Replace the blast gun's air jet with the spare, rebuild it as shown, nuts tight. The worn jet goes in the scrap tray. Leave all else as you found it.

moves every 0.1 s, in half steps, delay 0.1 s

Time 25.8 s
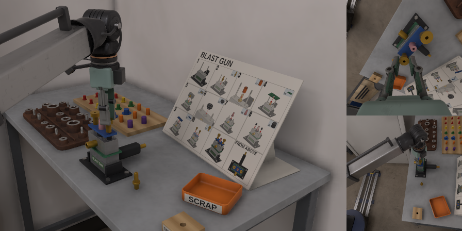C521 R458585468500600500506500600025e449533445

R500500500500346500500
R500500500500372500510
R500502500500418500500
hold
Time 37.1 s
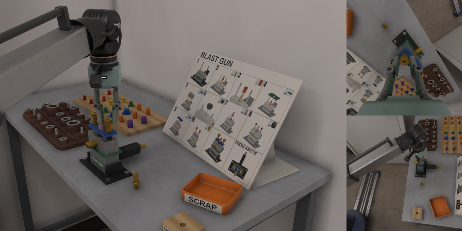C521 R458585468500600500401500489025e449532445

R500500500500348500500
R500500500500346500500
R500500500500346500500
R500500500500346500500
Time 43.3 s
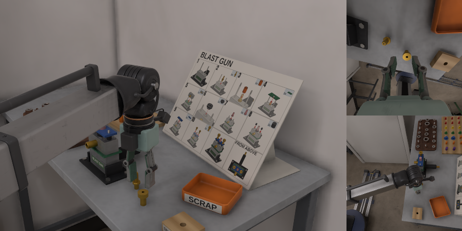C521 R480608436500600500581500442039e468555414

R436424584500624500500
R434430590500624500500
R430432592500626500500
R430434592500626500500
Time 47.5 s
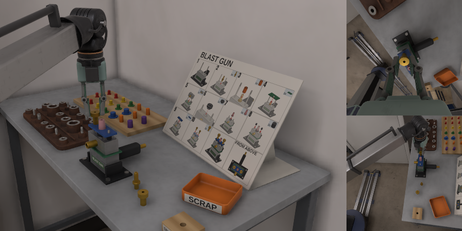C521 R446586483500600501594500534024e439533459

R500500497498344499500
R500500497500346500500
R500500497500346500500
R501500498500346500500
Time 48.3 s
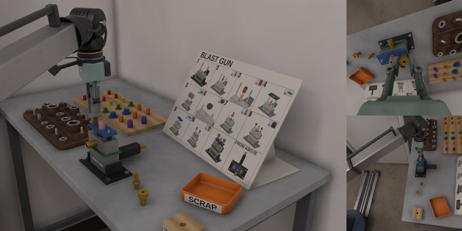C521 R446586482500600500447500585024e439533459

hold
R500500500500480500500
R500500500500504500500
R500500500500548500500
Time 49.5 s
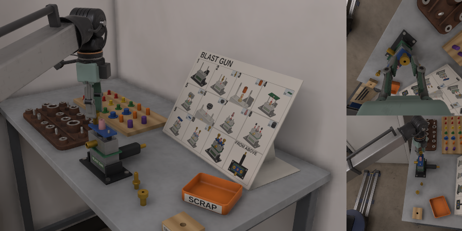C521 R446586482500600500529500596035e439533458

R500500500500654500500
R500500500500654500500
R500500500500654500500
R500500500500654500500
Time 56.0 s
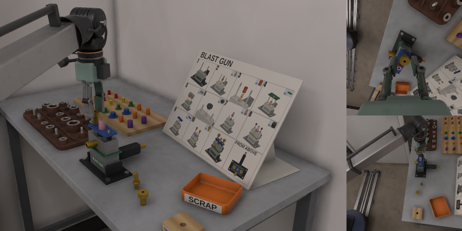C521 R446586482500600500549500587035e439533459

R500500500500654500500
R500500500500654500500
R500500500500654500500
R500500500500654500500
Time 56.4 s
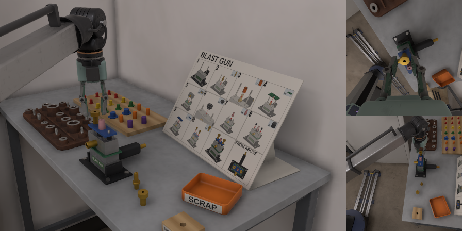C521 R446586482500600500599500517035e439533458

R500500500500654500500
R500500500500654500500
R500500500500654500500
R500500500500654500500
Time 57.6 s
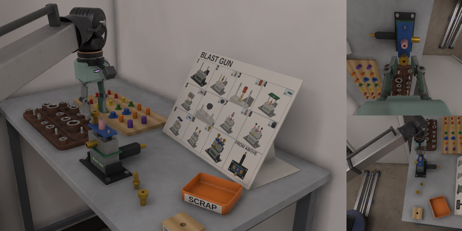C521 R446586482500600500427500432035e439533459

hold
hold
hold
hold
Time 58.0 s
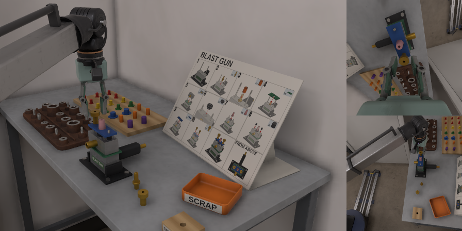C521 R446586482500600500408500461035e439533459

R500500500500500500465
hold
hold
hold
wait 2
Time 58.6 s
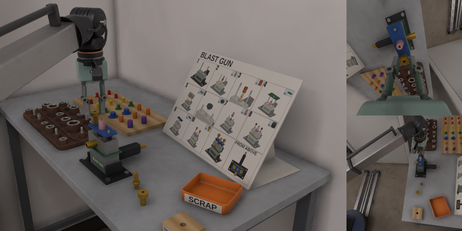C521 R447586482500600500408500461025e439533459

R500500500500492500500
R500500500500450500500
R500500500500402500500
R500500500500366500500
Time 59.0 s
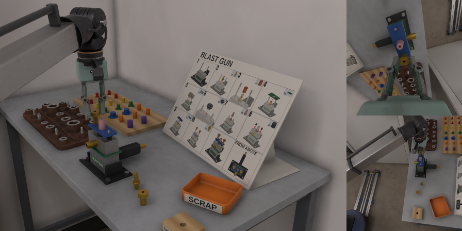C521 R447586482500600500411500455025e439533459

R500500500500352500500
R498500499500348500500
R498500499500346500500
R498500499500344500500
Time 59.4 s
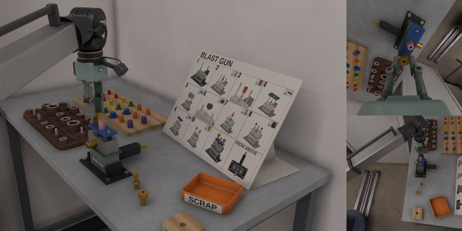C521 R447586482500600500470500405025e439533459

R498500499500344500500
R498500499500346500500
R498500499500346500500
R498500499500346500500
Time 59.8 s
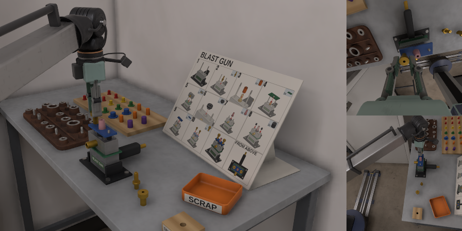C521 R447586482500600500556500417025e439533459

R498500499500346500500
R498500499498346499500
R498500499498346499500
R500500497498346499500
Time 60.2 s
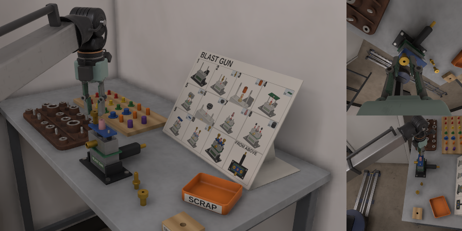C521 R447586482500600501600500490025e439533459

R500500497498346499500
R500500497500346500500
R500500497500346500500
R500500497500344500500
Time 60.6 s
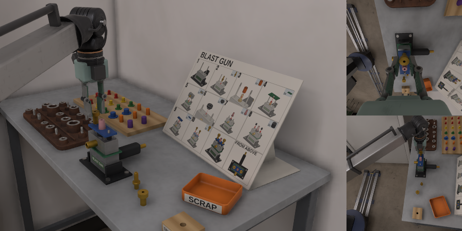C521 R446586482500600500578500563025e439533459

R501500498500344500500
R501500498500346500500
R500500500500346500500
R500500500500346500500
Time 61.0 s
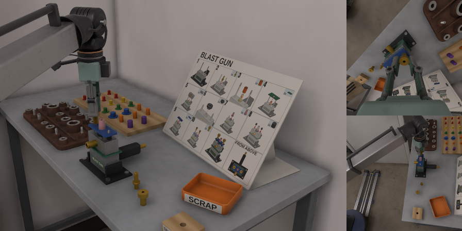C521 R446586482500600500488500599025e439533459

R500500500500354500510
R500500500500394500500
hold
hold
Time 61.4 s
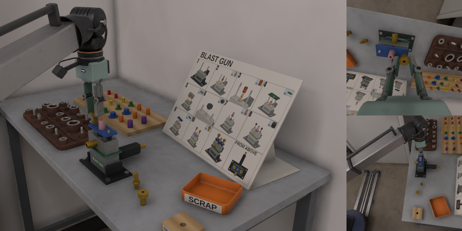C521 R446586482500600500419500559028e439533459

R500500500500504500500
R500500500500548500500
R500500500500598500500
R500500500500634500500
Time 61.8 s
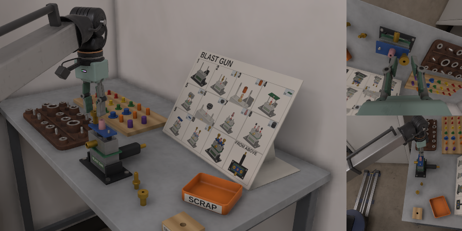C521 R446586482500600500418500557035e439533459

R500500500500650500500
R500500500500654500500
R500500500500654500500
R500500500500654500500
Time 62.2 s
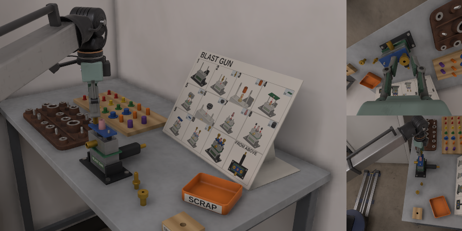C521 R446586482500600500474500596035e439533459

R500500500500654500500
R500500500500654500500
R500500500500654500500
R500500500500654500500
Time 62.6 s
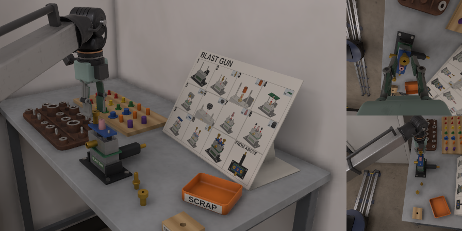C521 R446586482500600500567500574035e439533458

R500500500500654500500
R500500500500654500500
R500500500500654500500
R500500500500654500500
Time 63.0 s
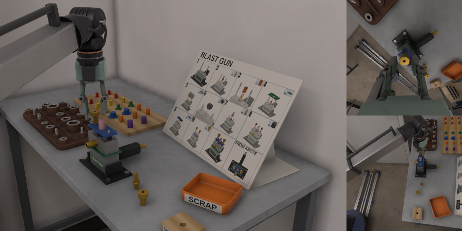C521 R446586482500600500600500495035e439533458

R500500500500654500500
R500500500500654500500
R500500500500654500500
R500500500502654501500
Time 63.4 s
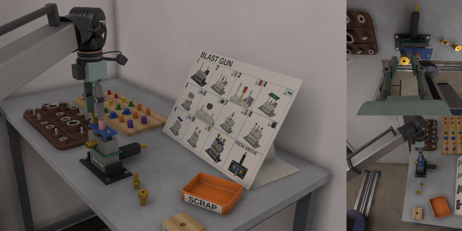C521 R446586482500600500559500419035e439533459

R500500500502654501500
R500500500502654501500
R500500500500654500500
R500500500500654500500
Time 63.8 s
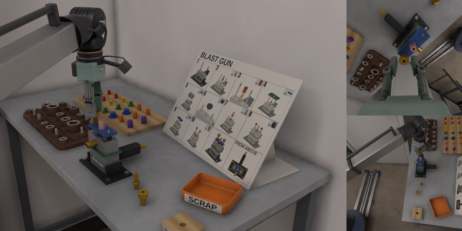C521 R446586482500600500474500403035e439533458

R500500500500646500500
R500500500500606500500
R500500500500558500500
hold
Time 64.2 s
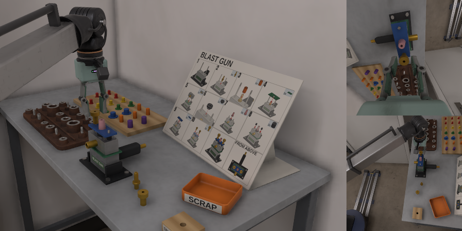C521 R446586482500600500412500453035e439533459

hold
hold
hold
R500500500500500500465
hold
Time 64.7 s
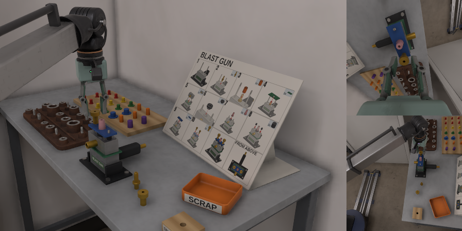C521 R446586482500600500408500461035e439533459

hold
hold
hold
hold
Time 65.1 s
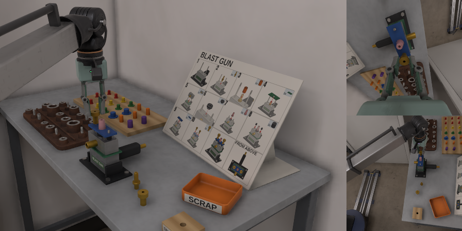C521 R447586482500600500408500462025e439533459

R500500500500472500500
R500500500500426500500
R500500500500380500500
R500500500500356500500
R500500500500348500500
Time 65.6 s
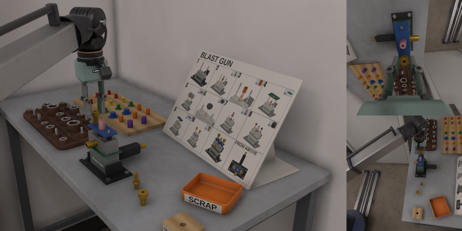C521 R447586482500600500425500434025e439533459

R498500499500346500500
R498500499500346500500
R498500499500346500500
R498500499500346500500
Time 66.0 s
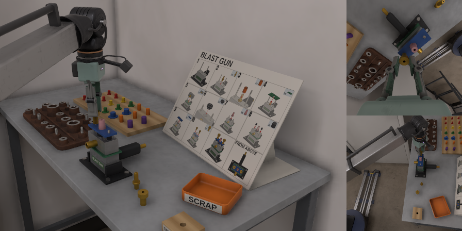C521 R447586482500600500503500400025e439532458

R498500499498346499500
R498500499498346499500
R498500499498346499500
R498500499500346500500
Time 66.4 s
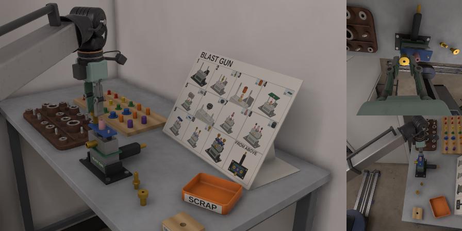C521 R447585482500600500572500431025e439532459

R498500499500346500500
R498500499498346499500
R498500499498344499500
R498500499500344500500
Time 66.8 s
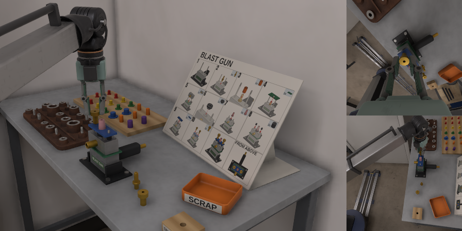C521 R446585482500600500597500523025e439532459

R500500497500346500500
R501500498500346500500
R501500498500346500500
R500500500500346500500
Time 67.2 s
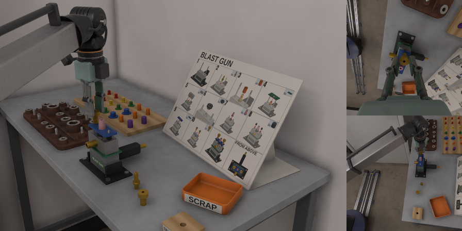C521 R446585482500600500543500590025e439532459

R500500500500346500500
R500500500500346500500
R500500500500346500500
R500500500500372500510
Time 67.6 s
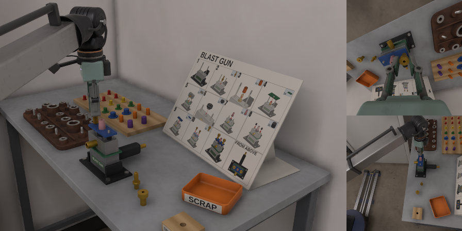C521 R446585482500600500457500590025e439532459

R500500500500418500500
hold
hold
hold
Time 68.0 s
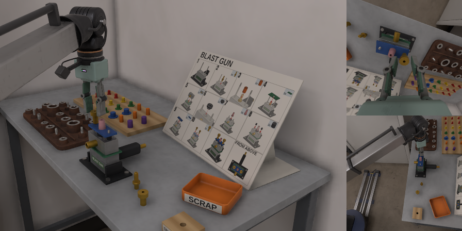C521 R446585482500600500415500552035e439532459

hold
R500500500500528500500
R500500500500574500500
R500500500500618500500
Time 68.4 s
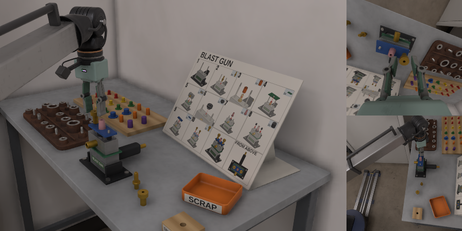C521 R446585482500600500416500554035e439532459

R500500500500644500500
R500500500500652500500
R500500500500654500500
R500500500500654500500
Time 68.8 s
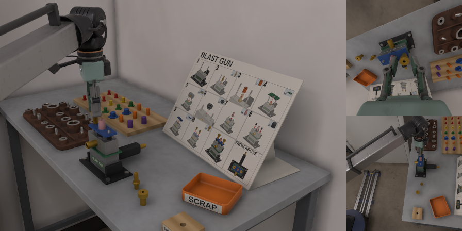C521 R446585482500600500474500596035e439532459

R500500500500654500500
R500500500500654500500
R500500500500654500500
R500500500500654500500
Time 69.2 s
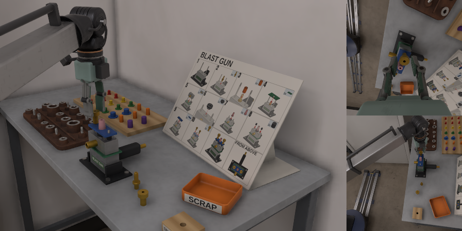C521 R446585482500600500558500581035e439532459

R500500500500654500500
R500500500500654500500
R500500500500654500500
R500500500500654500500
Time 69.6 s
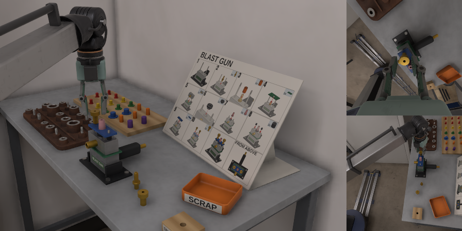C521 R446585482500600500600500506035e439532459

R500500500500654500500
R500500500500654500500
R500500500500654500500
R500500500500654500500
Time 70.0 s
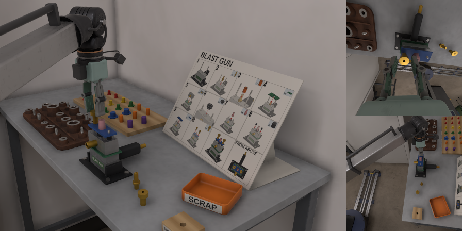C521 R446585482500600500575500434035e439532459

R500500500500654500500
R500500500500654500500
R500500500500654500500
R500500500500656500500
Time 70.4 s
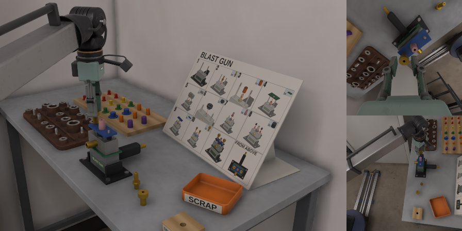C521 R446585482500600500485500401035e439532459

R500500500500656500500
R500500500500628500500
R500500500500580500500
hold
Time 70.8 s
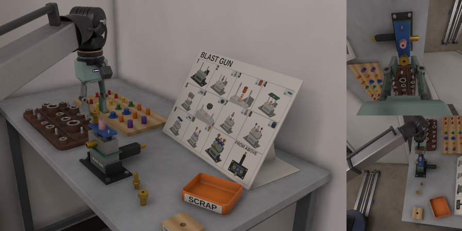C521 R446585482500600500415500448035e439532459

hold
hold
hold
R500500500500500500465
hold
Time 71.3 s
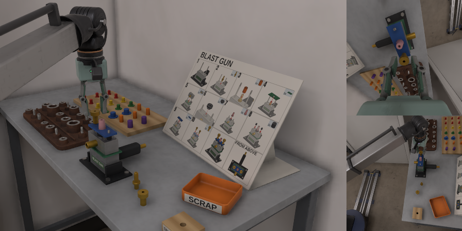C521 R446585482500600500408500461035e439532459

hold
hold
R500500500500492500500
R498502499500450500500
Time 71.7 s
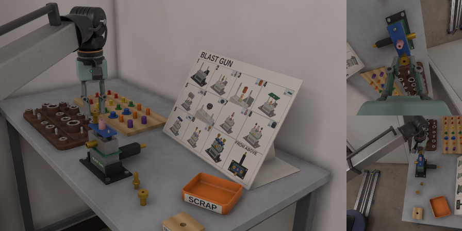C521 R447585482500600500408500461025e439532459

R498502499500402500500
R498502499500366500500
R498502499500350500500
R498502499500346500500
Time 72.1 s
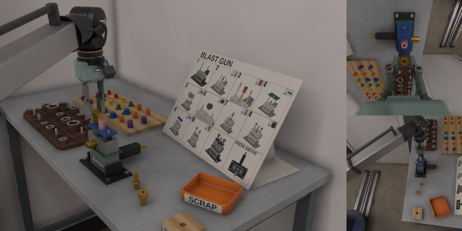C521 R447585482500600500432500426025e439532459

R498502499500346500500
R498502499500346500500
R498502499500346500500
R498502499500344500500
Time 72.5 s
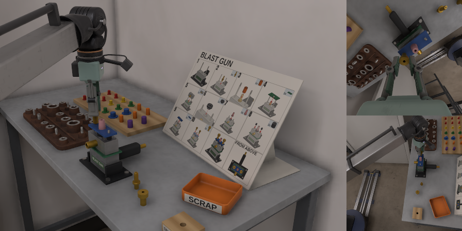C521 R447585482500600500514500401025e439532459

R498502499500344500500
R498502499500344500500
R498502499500346500500
R498502499500346500500
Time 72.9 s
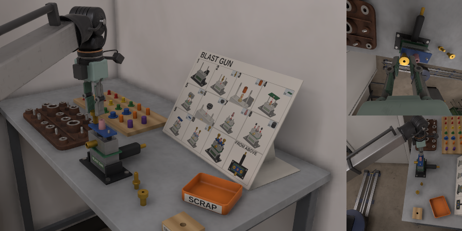C521 R447585482500600500580500439025e439532459

R498502499498346499500
R498502499498344499500
R498502499498344499500
R498502499500344500500
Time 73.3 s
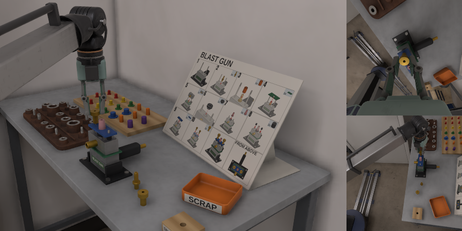C521 R446585482500600500594500534025e439532459

R498502499500346500500
R498502499500346500500
R498502499500346500500
R500500500500344500500
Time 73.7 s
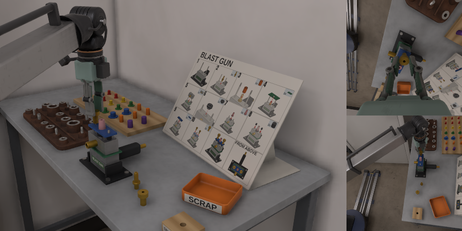C521 R446585482500600500543500590025e439532459

R500500500500344500500
R500500500500346500500
R500500500500354500510
R500500500500396500500
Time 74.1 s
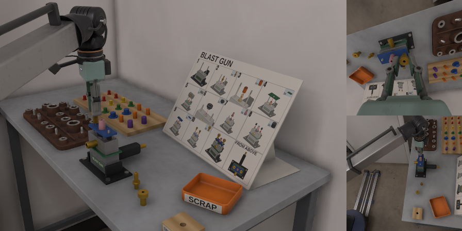C521 R446585482500600500456500590025e439532459

R500502500500442500500
hold
R500500500500504500500
R500500500500550500500
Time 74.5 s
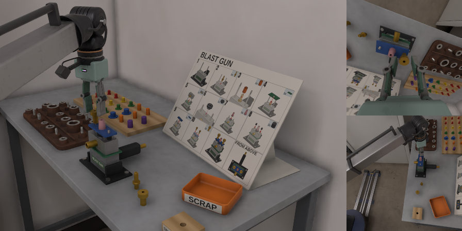C521 R446585482500600500414500552035e439532459

R500500500500598500500
R500500500500634500500
R500500500500650500500
R500500500500654500500
